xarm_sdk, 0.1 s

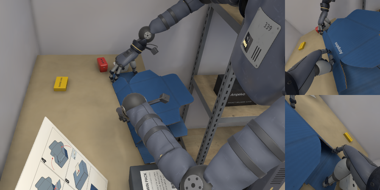R 439 -413 14, 3 1 -100, 88 48 3, 96, tips 13 -14 122, 23 99 126, 6 105 125, -10 40 67, -22 39 59. L 396 -85 35, -17 -3 -98, -29 96 2, 0, tips 33 -78 95, 27 -119 117, 5 -40 64, -10 -37 59, -22 -38 54. Base. Camera 457 594 723, -9 -78 -63, -100 4 8
right.set_servo_cartesian([438.8, -412.9, 13.7, 178.3, 0.5, 118.5])
right.set_gripper_position(850)
right.move_thumb(13.1, -13.7, 122.3)
right.move_index(22.8, 99.3, 126.1)
right.move_middle(6.1, 105.4, 125.4)
right.move_ring(-10.2, 39.9, 66.6)
right.move_little(-21.7, 38.8, 59.5)
left.set_servo_cartesian([395.7, -84.8, 34.7, 178.9, -10.0, -163.2])
left.set_gripper_position(0)
left.move_thumb(33.2, -77.7, 94.9)
left.move_index(27.2, -119.1, 117.0)
left.move_middle(5.4, -39.9, 63.8)
left.move_ring(-9.6, -37.2, 58.7)
left.move_little(-22.0, -37.5, 54.0)
base.move(0.0, 0.0, 0.0)

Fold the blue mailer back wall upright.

right.set_servo_cartesian([431.9, -416.8, -6.0, 179.9, -0.1, 118.3])
right.set_gripper_position(759)
right.move_thumb(20.3, -4.6, 125.3)
right.move_index(21.8, 91.3, 128.1)
right.move_middle(7.2, 93.5, 126.4)
right.move_ring(-10.4, 40.0, 67.0)
right.move_little(-21.5, 38.8, 59.3)
left.set_servo_cartesian([386.8, -87.3, 10.7, 175.7, -9.9, -164.1])
left.move_thumb(33.0, -77.9, 94.8)
left.move_index(32.2, -109.1, 121.0)
left.move_middle(5.4, -39.8, 63.5)
left.move_ring(-9.4, -37.7, 59.4)
left.move_little(-22.0, -37.5, 53.9)
